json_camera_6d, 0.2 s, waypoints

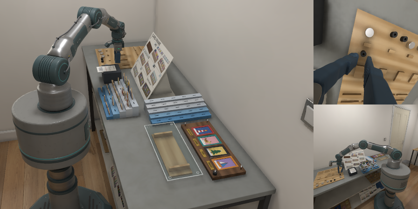R -269 -305 2257, -8 74 67, -23 -66 71, 21. Base. Camera 974, 3 -85 -52
{"arm": {"position": [-0.269, -0.305, 2.257], "rotation": [-0.970, 0.094, -0.225, -0.230, -0.665, 0.711], "gripper": 0.021}, "base": [0.000, 0.000, 0.000]}

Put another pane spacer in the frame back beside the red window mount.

{"arm": {"position": [-0.273, -0.294, 2.269], "rotation": [-0.970, 0.094, -0.226, -0.230, -0.664, 0.712], "gripper": 0.021}, "base": [0.000, 0.000, 0.000]}
